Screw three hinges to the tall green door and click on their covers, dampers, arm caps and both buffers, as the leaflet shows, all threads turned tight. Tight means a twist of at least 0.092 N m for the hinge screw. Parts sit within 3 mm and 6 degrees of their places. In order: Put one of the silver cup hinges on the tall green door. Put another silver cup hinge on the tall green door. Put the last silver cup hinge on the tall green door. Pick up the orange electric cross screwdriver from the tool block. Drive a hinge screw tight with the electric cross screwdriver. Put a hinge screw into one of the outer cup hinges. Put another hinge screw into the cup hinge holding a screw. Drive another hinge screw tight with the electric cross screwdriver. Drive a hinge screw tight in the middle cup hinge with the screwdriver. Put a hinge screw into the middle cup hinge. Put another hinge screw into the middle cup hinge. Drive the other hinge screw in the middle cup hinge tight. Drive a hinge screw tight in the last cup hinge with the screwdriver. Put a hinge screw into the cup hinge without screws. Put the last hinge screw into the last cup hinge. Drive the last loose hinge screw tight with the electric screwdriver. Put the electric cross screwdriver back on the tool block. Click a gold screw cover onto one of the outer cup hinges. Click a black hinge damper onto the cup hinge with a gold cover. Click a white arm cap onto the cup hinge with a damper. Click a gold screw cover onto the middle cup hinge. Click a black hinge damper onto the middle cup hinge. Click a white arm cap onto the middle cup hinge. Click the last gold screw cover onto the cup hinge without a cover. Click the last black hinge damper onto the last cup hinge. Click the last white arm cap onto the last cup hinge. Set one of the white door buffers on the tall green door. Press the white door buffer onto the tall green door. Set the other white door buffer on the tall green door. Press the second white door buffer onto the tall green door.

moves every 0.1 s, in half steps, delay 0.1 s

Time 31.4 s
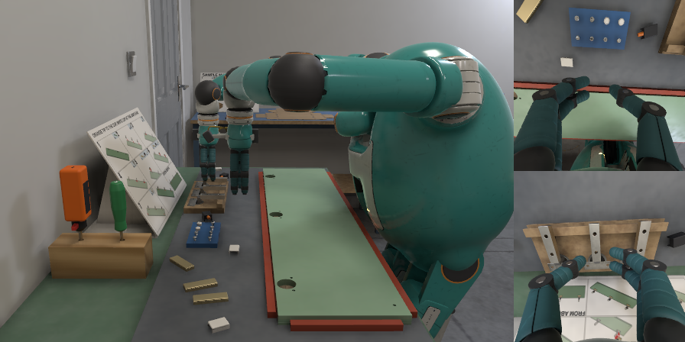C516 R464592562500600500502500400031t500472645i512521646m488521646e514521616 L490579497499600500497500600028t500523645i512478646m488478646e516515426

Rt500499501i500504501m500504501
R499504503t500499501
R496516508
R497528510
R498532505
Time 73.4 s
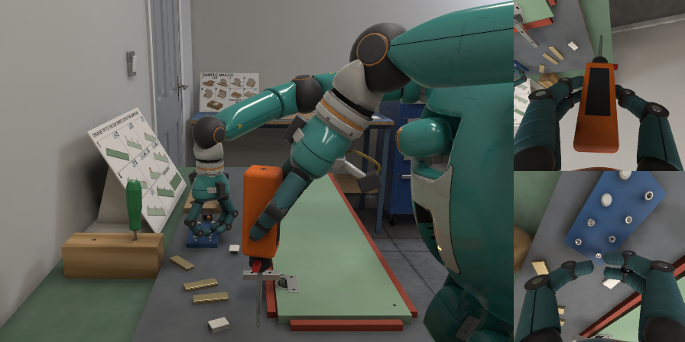C516 R474605482500600500575499566012t500484629i512513630m488513630e529530530 L502553378447584512479500402035t500526645i512473647m488473646e597496332

R500512500
R501510502
hold
R500502500
hold
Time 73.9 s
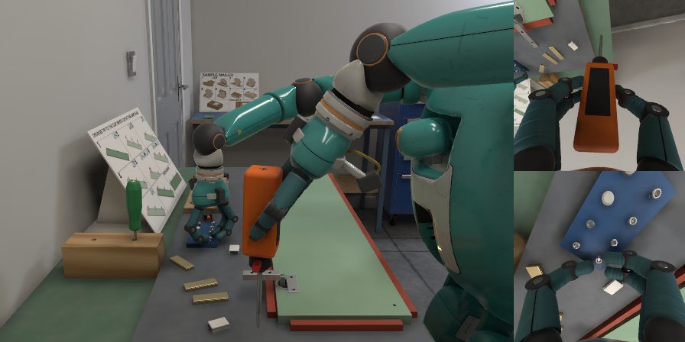C516 R474608482500600500575500566012t500484629i512514631m488514631e529532529 L502553378447584512479500402035t500526645i512473647m488473646e597496332

hold
Rt500504500i500495499m500495499
Rt500505500
Rt500505500i500495500m500495500
Rt500504500i500495500m500495500
Rt500504500i500495500m500495500
Rt500499500i500499500m500500499
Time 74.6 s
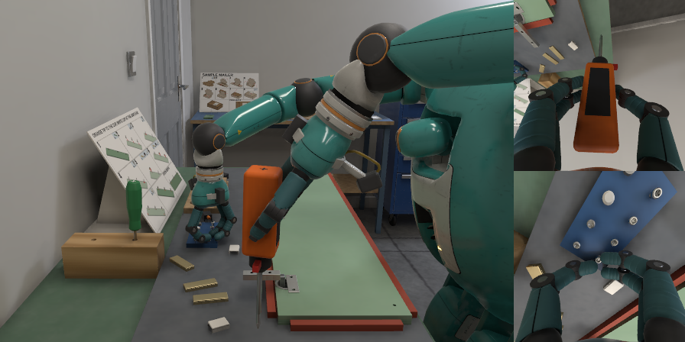C516 R474608482500600500575500566002t500490629i512509631m488509631e529532529 L502553378447584512479500402035t500526645i512473647m488473646e597496332

Rt500500499i500499499m500500499
Rt500501498i500498498m500500499
Rt500504497i500497498m500498499
Rt500503498
hold
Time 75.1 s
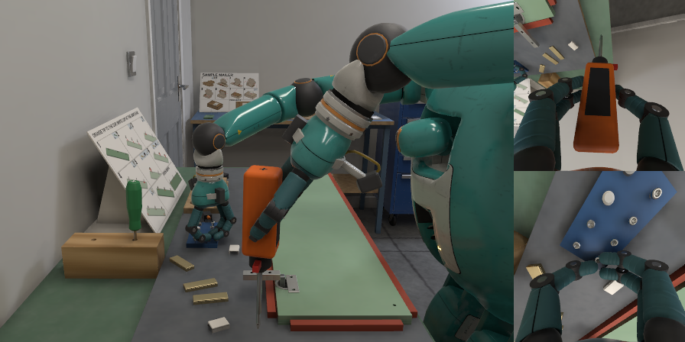C516 R474608482500600500575500566000t500490629i512508630m488507630e529532529 L502553378447584512479500402035t500526645i512473647m488473646e597496332

hold
R500494500
R500490500
R500488500
R500486500
